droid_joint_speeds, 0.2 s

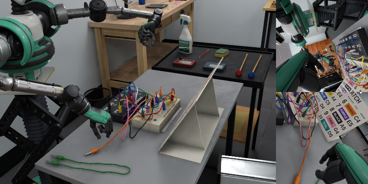R joints 10 98 -40 131 36 -35 57, 373 -328 892, 0 -7 -100, 98 18 -2, 8, tips 15 30 125, 15 63 125, 6 43 74, -10 40 66, -22 39 59. L joints 95 30 -120 30 0 110 -5, 562 202 1074, 26 -86 -43, 95 30 -1, 8, tips 15 -30 124, 15 -63 125, 6 -43 74, -10 -40 66, -22 -39 59. Torso joints 314. Base. Camera 580 -1249 1550, -6 89 -46, 100 3 -7

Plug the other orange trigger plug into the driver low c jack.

[-0.50, 0.22, 0.44, -0.29, 1.36, 0.84, -1.88, 0.91, 0.000, 0.000, 0.000, 0.000, 0.000, 0.000, 0.000, 0.000, 0.000, 0.000, 0.000, 0.000, 0.000, 0.000, 0.000, 0.00, 0.00, 0.00, -0.01, 0.00, 0.01, 0.00, 0.91, 0.000, 0.000, 0.000, 0.000, 0.000, 0.000, 0.000, 0.000, 0.000, 0.000, 0.000, 0.000, 0.000, 0.000, 0.000, 0.000, 0.000, 0.000, 0.00]
